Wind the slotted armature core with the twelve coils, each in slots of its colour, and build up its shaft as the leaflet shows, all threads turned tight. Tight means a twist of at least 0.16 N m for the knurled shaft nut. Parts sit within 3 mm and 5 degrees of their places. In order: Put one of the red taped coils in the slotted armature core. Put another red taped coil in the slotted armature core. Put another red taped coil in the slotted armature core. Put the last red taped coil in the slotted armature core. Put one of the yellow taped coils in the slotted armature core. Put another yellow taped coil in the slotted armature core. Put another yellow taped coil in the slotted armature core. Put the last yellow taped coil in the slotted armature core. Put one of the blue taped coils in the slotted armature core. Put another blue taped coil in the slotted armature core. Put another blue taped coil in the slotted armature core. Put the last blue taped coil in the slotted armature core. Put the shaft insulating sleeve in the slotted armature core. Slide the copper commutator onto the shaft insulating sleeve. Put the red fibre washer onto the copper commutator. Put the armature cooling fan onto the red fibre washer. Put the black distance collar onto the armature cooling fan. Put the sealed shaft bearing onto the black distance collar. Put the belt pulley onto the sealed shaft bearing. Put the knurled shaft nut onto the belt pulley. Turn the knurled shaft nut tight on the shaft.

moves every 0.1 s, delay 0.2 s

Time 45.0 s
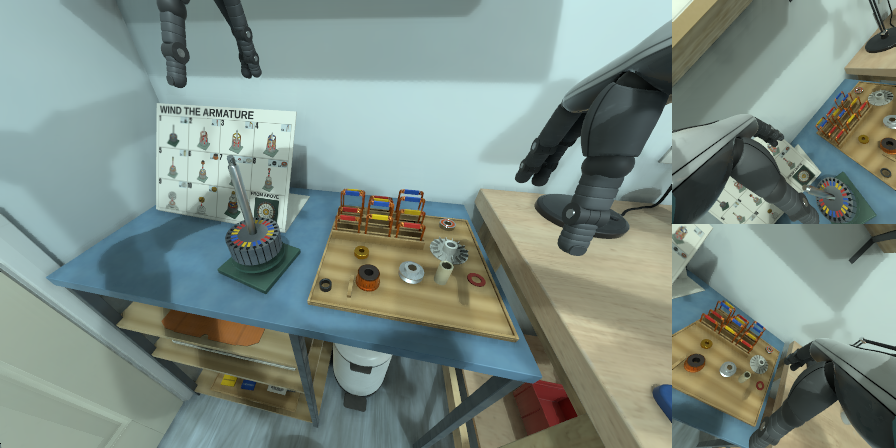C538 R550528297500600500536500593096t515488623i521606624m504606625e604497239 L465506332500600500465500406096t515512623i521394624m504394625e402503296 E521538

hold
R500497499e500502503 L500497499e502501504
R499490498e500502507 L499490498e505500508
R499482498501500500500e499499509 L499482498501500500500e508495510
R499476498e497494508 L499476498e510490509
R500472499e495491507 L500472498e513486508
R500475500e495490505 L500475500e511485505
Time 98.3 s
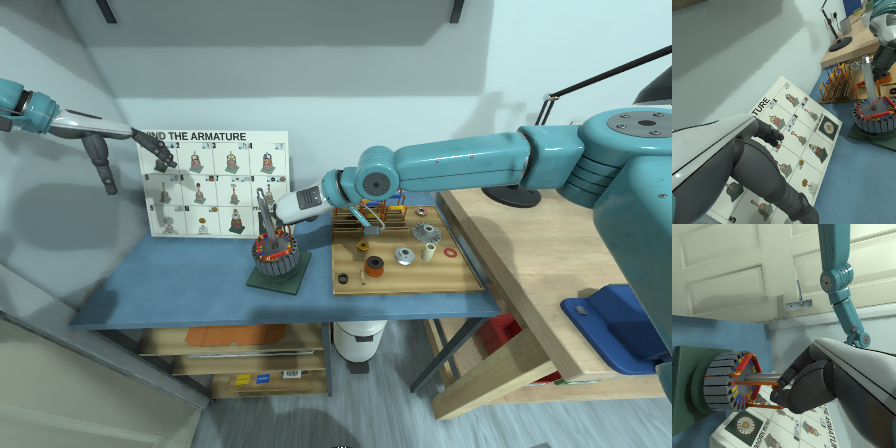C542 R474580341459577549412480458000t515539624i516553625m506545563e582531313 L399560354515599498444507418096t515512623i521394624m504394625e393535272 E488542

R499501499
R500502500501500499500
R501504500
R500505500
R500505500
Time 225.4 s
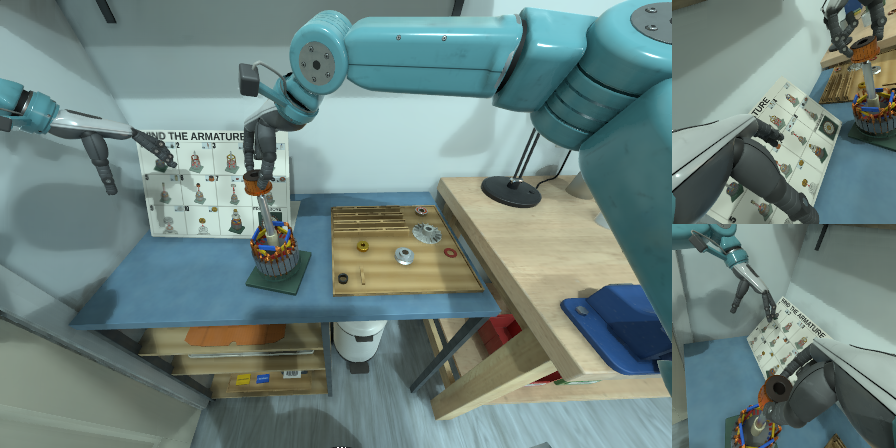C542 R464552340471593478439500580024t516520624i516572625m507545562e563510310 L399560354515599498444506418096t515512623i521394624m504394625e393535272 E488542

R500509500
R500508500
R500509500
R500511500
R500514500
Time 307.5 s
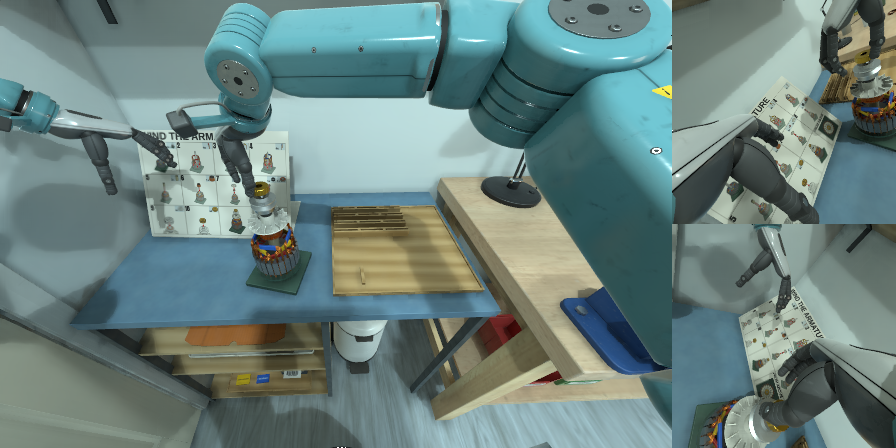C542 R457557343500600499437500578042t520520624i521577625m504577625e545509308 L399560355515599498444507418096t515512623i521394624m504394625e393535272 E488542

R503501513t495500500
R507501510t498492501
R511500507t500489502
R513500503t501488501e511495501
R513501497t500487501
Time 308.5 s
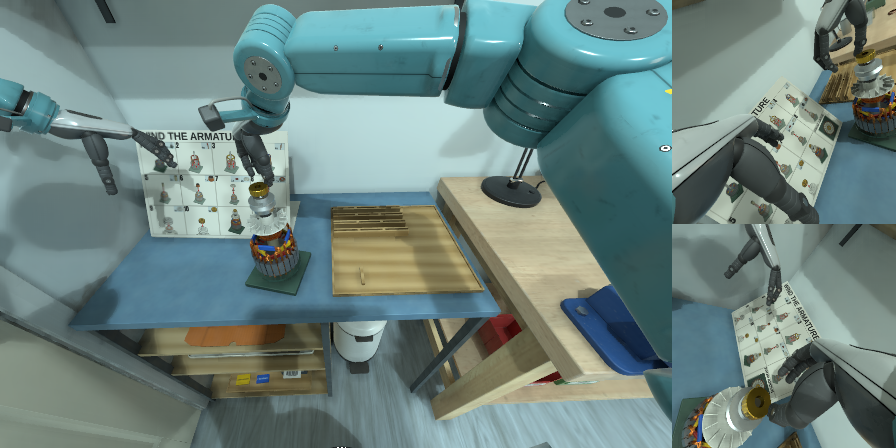C542 R463557348500600500438500578045t510518624i521577625m504577625e548509309 L399560354515599498443506418096t515512623i521394624m504394625e393535272 E488542

R487500491t508498500
R487501497t505503500
R487501502t501508500
R489500507t499509500
R493500511t497511500
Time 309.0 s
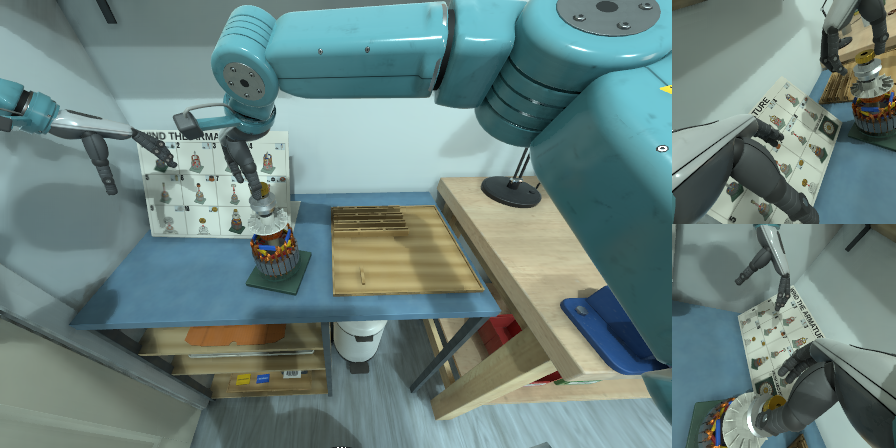C542 R458557343500600500438500578056t519506624i521577625m504577625e546509308 L399560355515599498444506418096t515512623i521394624m504394625e393535272 E488542

R498500514t496512500
R504500516t494513499
R509501515t492511499
R515501512t489507499
R517501506t488501500
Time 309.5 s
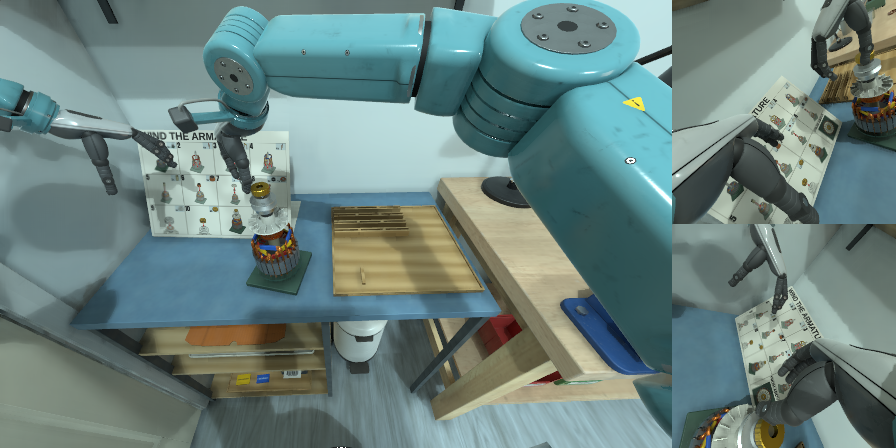C542 R455557348500600499438500578044t524519624i521577625m504577625e541511308 L399560355515599498444507418096t515512623i521394624m504394625e393535272 E488542

R516501499t490495500
R513501492t493491501e514493500
R509501488t496488501
R503501486t500487501
R498501485t503487501
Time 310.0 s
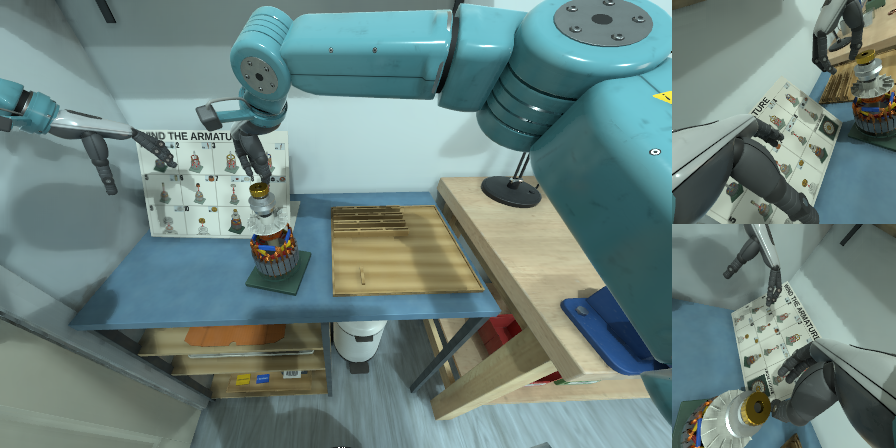C542 R462557348500600500438500578036t509526623i521577625m504577625e547510309 L399560354515599498444506418096t515512623i521394624m504394625e393535272 E488542

R493501487t506490501
R488501490t509494501
R484501495t511499501
R482500499t512504501
R484500505t510510501
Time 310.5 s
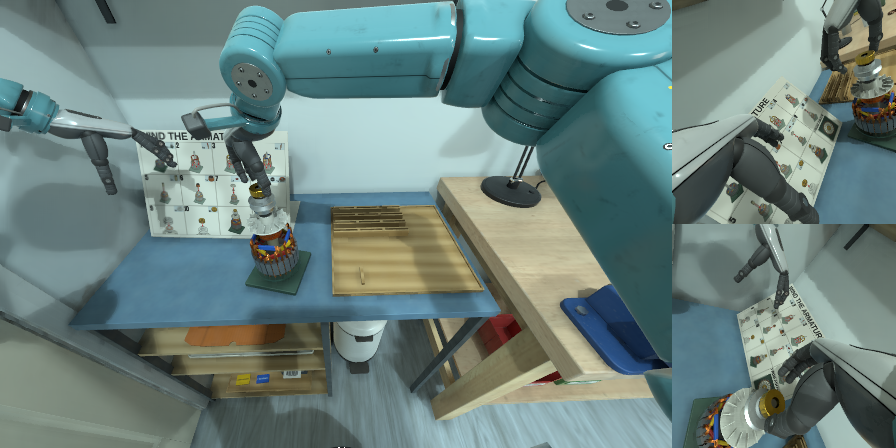C542 R460557343500600500437500578056t508506624i521577625m504577625e547508308 L399560354515599498443506418096t515512623i521394624m504394625e393535272 E488542

R489500512t506512501
R497501516t501511500
R504501517t499508500
R510500515t496505500
R515500511t494502500e513498502
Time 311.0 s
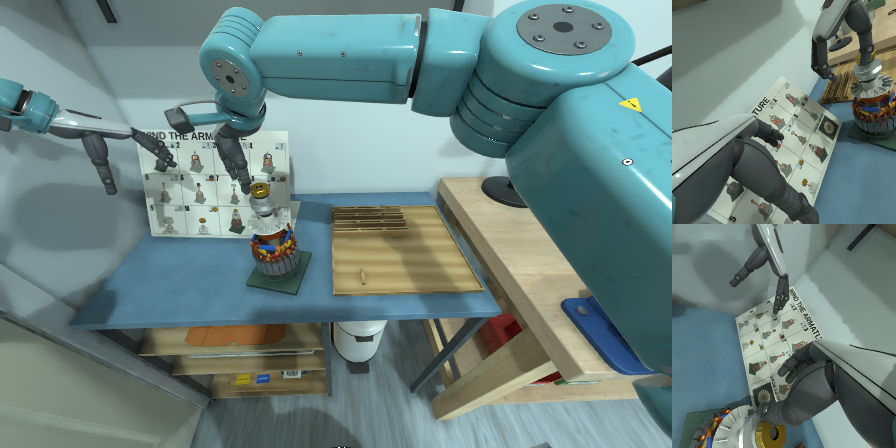C542 R454557347500600499438500578045t522517625i521577625m504577625e540511308 L399560354515599498444507418096t515512623i521394624m504394625e393535272 E488542

R517501504t494499500
R518501497t493495500
R515501490t495493500
R510501484t496490500
R504501481t499489500
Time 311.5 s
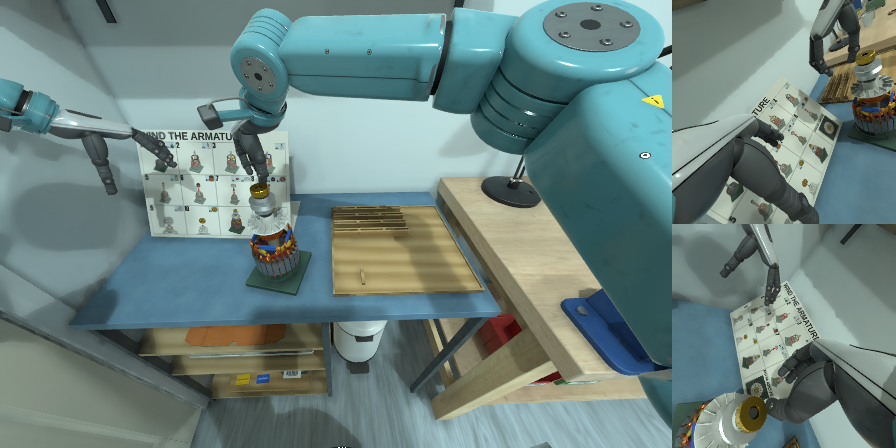C542 R462557350500600500438500578037t515525624i521577625m504577625e546511309 L399560354515599498443507418096t515512623i521394624m504394625e393535272 E488542

R497500481t502490501
R493500484t504492501
Rt506496501
R497500497t505500500
Rt504502500
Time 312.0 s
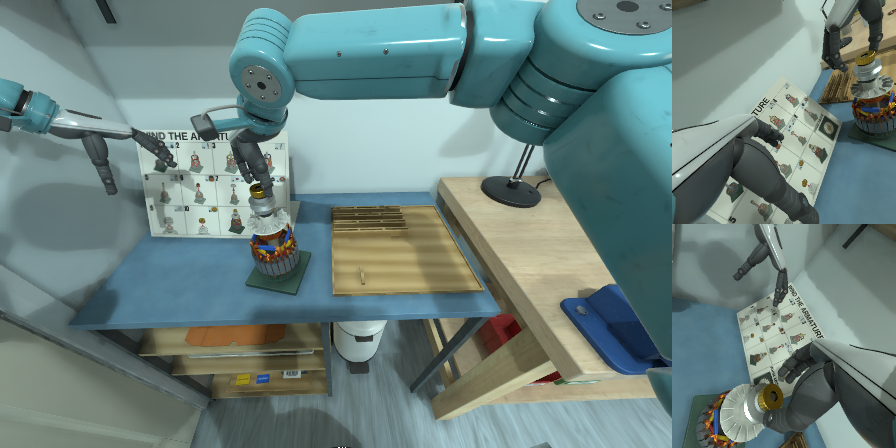C542 R462557343500600500437500578051t512512624i521577625m504577625e550509309 L399560354515599498444507418096t515512623i521394624m504394625e393535272 E488542

Rt503503500
R497500499t502504500
R490500497t501505500
R485500498t501506500
R483500503t501507500
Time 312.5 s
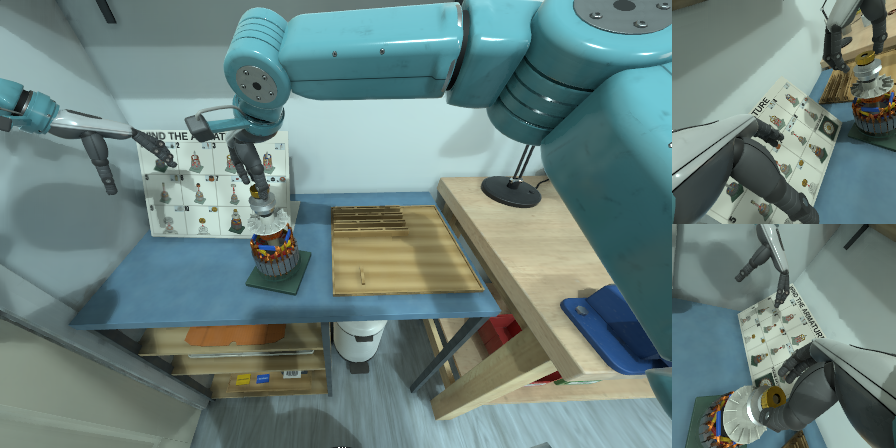C542 R461557342500600500438500578051t516511624i521577625m504577625e549508309 L399560354515599498443506418096t515512623i521394624m504394625e393535272 E488542

R486500510t500507500e483502497
R491500515t498507500
R497500517
R504501517t496504499
R510501515t495502499
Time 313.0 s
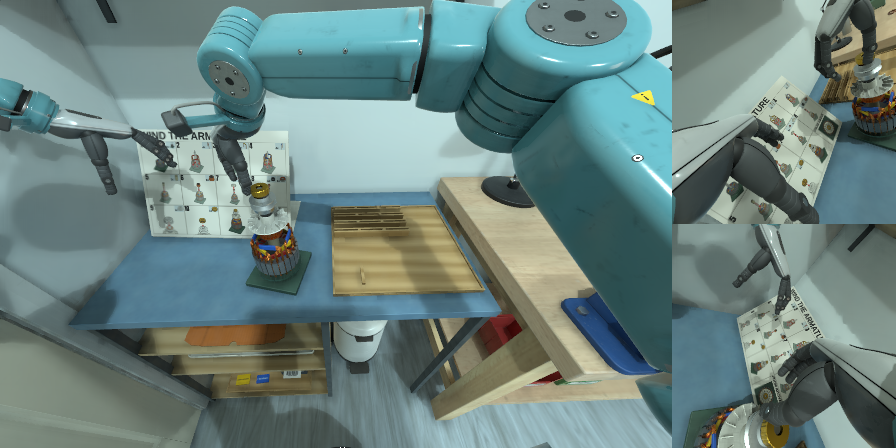C542 R454557346500600499438500578045t519518625i521577625m504577625e541510307 L399560354515599498443507418096t515512623i521394624m504394625e393534272 E488542

R516501511t494499499
R518500505t494496500
R518500497t496494501
R514500490t498493501
R509501485t500493501
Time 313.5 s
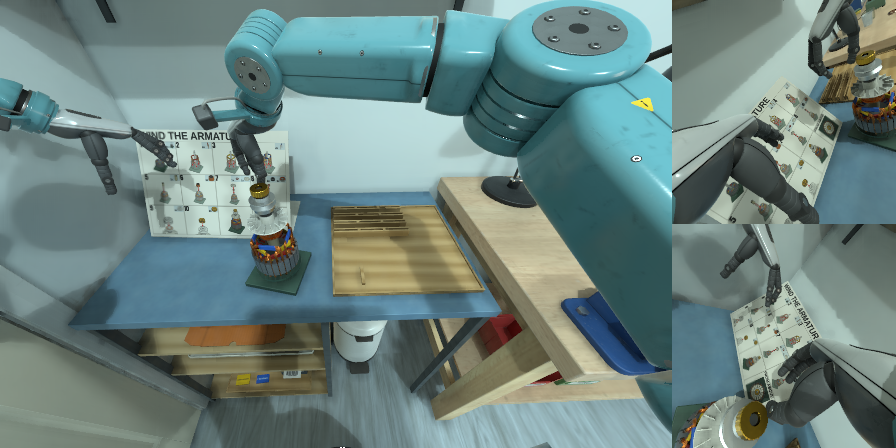C542 R460557351500600500438500578040t514523623i521577625m504577625e544511309 L399560354515599498443507418096t515512623i521394624m504394625e393534272 E488542

R503501483t501492501
R497500482t503494501
R493499485t505496500e497493496
Rt505499500
Rt505502500
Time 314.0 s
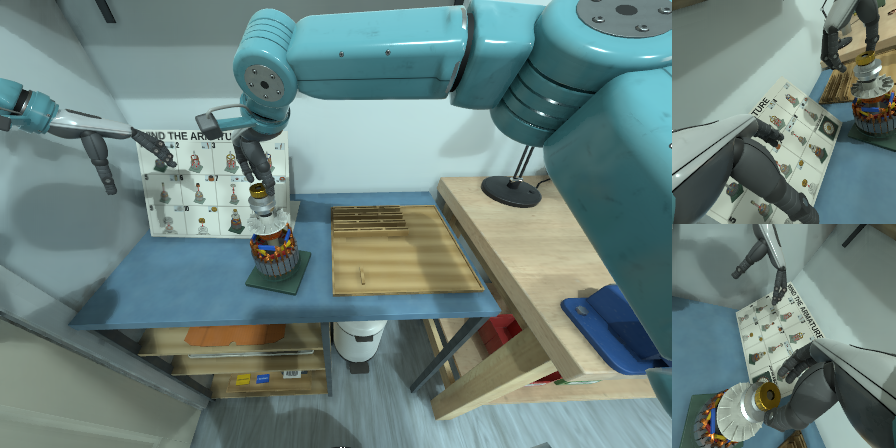C542 R463557343500600500438500578050t511513625i521577625m504577625e550509309 L399559354515599498444507418096t515512623i521394624m504394625e393534272 E488542

hold
Rt503504500
R496501499t502505500
R489500497t501506499
R484500499t501507499
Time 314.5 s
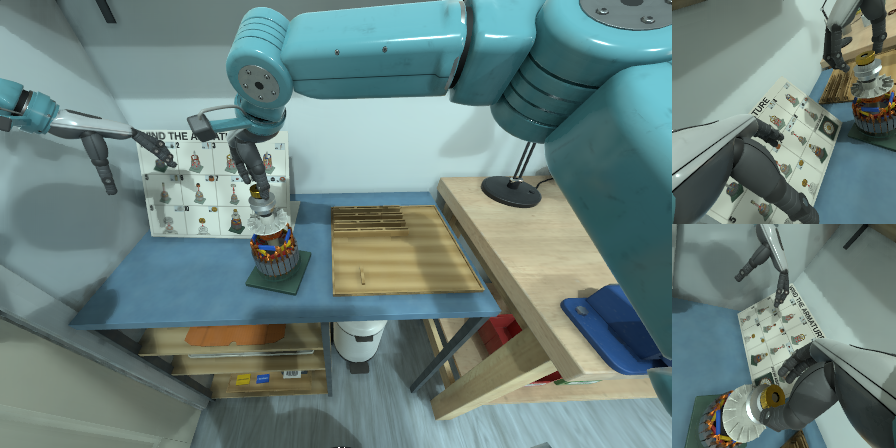C542 R462557343500600500437500578050t516512625i521577625m504577625e549508308 L399560354515599498444506418096t515512623i521394624m504394625e393535272 E488542

R483500504
R486500510t500508500
R491500515t498507500
R497500517
R504501517t496502500
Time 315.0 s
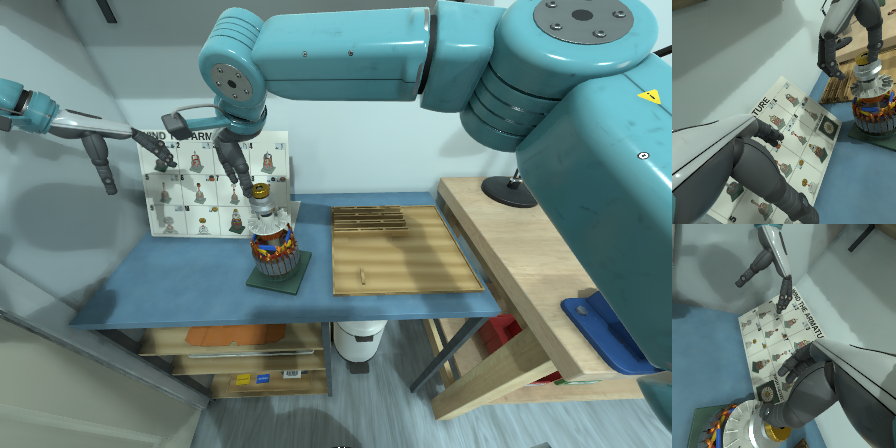C542 R455557344500600500438500578045t519517624i521577625m504577625e542510308 L399560354515599498444506418096t515512623i521394624m504394625e393535272 E488542

R510501514t496500500
R515500510t495498500
R517500504t496496500
R517501497t497494500e518493501
R514501490t498492500
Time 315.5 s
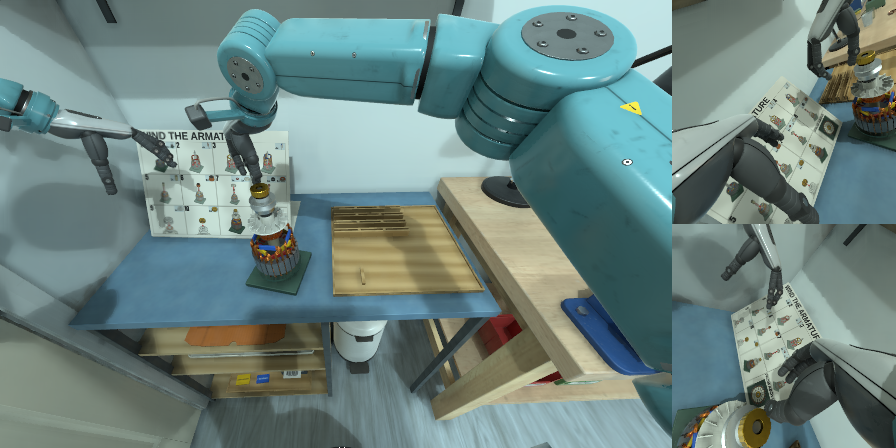C542 R458557351500600500438500578039t515523624i521577625m504577625e543512309 L399560354515599498443507418096t515512623i521394624m504394625e393535272 E488542

R509500484t500492501
R503500482t501492501
R497500483t504493501
R493499486
Rt505499500
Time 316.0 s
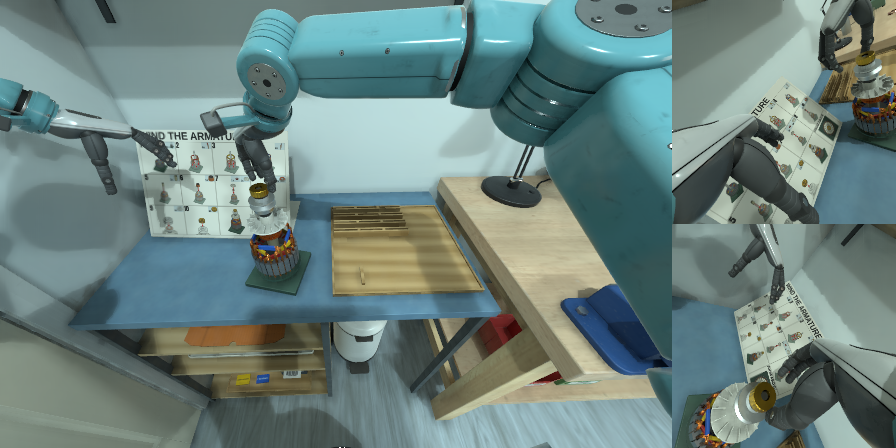C542 R463557345500600500437500578048t510515624i521577625m504577625e550509309 L399560354515599498443506418096t515512623i521394624m504394625e393534272 E488542

R498500498t504502500
Rt504503500
Rt503504500
R499500499t501501500i500495500m501495500
R500500498t500501500
R501501497i500495500m500495500
R503501496t500506500i500499500m499500500
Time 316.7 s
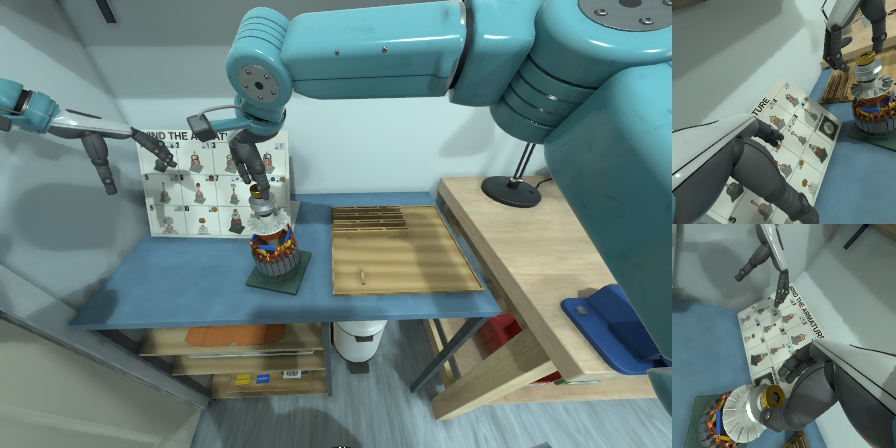C542 R462557342500600500437500578050t516512624i521577625m504577625e549508308 L399560354515599498443507418096t515512623i521394624m504394625e393535272 E488542

R503501495t500516498i499493499m500497499
R503500496t499502500i500499500m500499500
R502500498t499503500
Rt500506499i500497499m500499500
Rt501519496i499489497m500494498
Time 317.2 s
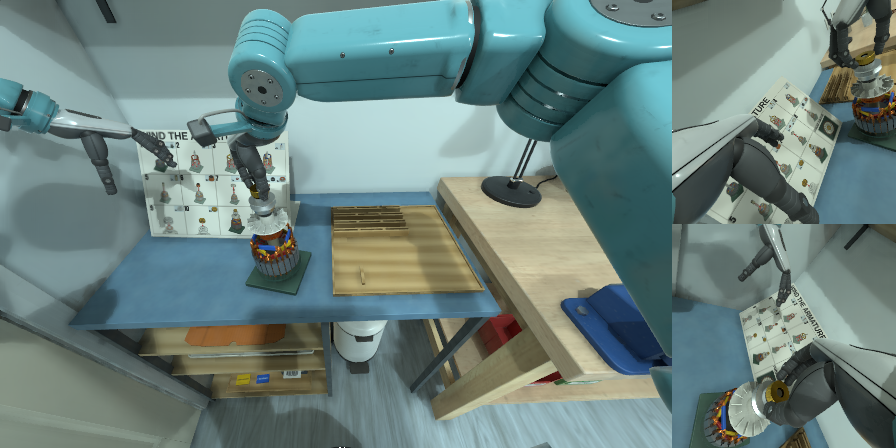C542 R463558340500600500438500578034t516521624i521569625m504571625e551507308 L399560354515599498444507418096t515512623i521394624m504394625e393535272 E488542

Rt500501500i500500501m500499500
Rt500497501i500504501m500497501
Rm500497501
hold
Rm500495500
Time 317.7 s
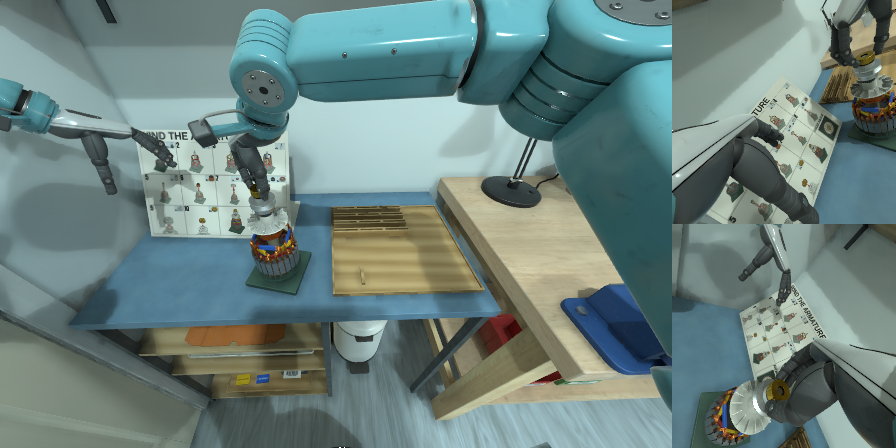C542 R463558340500600500438500578031t515522624i521569625m504569625e551507308 L399560354515599498444507418096t515512623i521394624m504394625e393535272 E488542

Rt500506499i500497500m500499500
Rt501517496i500491498m500496498
Rt501518496i500490498m500495498
Rt501515497
Rt501518496i500491498m501492498
Rt501521494i499489497m501491497
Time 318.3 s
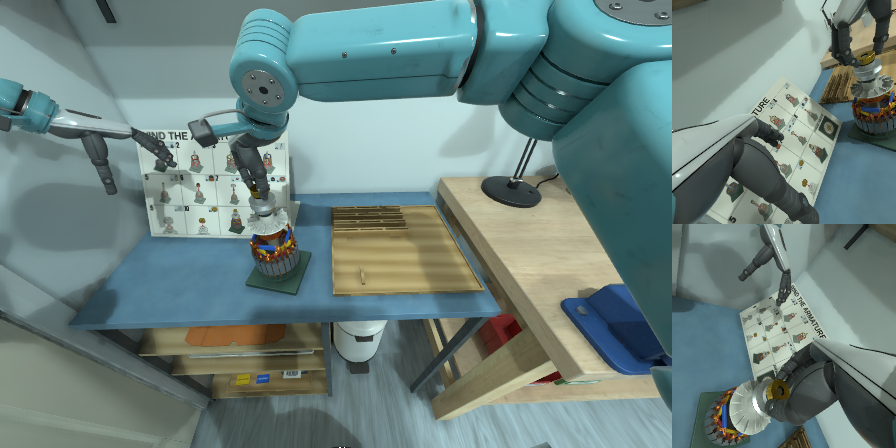C542 R463558340500600500438500578027t516525624i521566625m504566625e551507308 L399560354515599498444507418096t515512623i521394624m504394625e393535272 E488542

Rt501523493i499488496m501490496
hold
R500500500500501500500
R500500500500503500500i500489497
R500500500500506500500
R500500500500511500500
R500500501500516500500
R500500501500520500500t504526492i499487496m500489496e484489491
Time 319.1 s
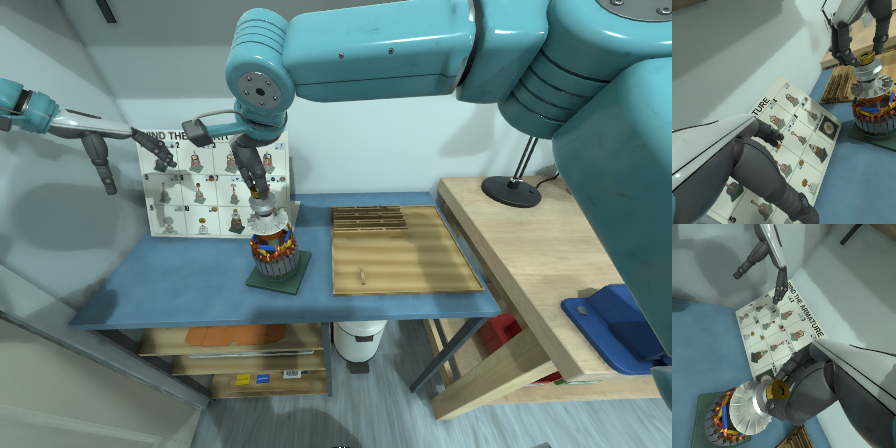C542 R463558340500600500443500582026t515525624i522565625m504566625e551507308 L399560354515599498443507418096t515512623i521394624m504394625e393534272 E488542

R500500501500521500500t505529490i498486495m500487495
R500500501500521500500t507532488i498484494
R500500501500522500500
R500500501500522499500t509532488
R501500501500522499500e481505497
